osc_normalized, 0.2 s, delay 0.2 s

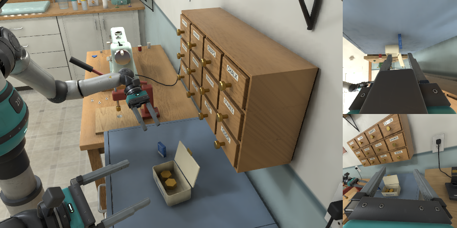R 347 -293 1147, 92 39 -7, 33 -86 -40, 80. L 445 158 960, 29 -77 -57, 93 36 -1, 44. Camera 346 -697 1577, 17 82 -55, 98 -22 -2

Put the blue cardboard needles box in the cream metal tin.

[0.000, 0.000, 0.000, 0.000, 0.000, 0.000, -1.00, 0.025, -0.049, -0.071, 0.016, -0.001, -0.002, -0.11]
